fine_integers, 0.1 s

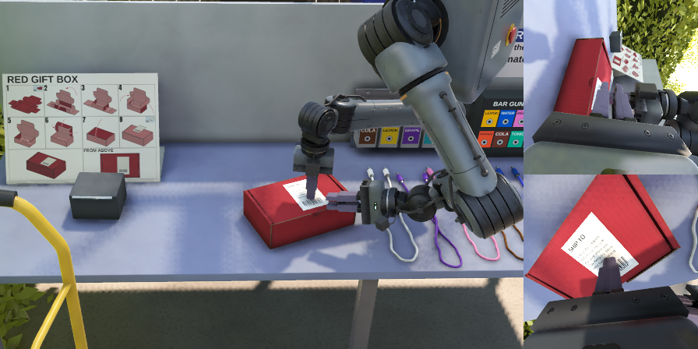R 251 109 93, 0 0 -100, -90 -44 0, 0. L 173 146 121, 94 28 -21, 25 -14 96, 12. Base. Camera -338 1250 997, 45 -70 -56, -83 -55 2
25087,10873,9325,26662,-16611,-3,0,17342,14598,12113,13875,14950,14214,1200,0,0,0

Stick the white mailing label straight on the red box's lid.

24396,11229,8348,26659,-16610,-37,0,17358,14588,12102,13889,14943,14198,1200,4,-5,-1
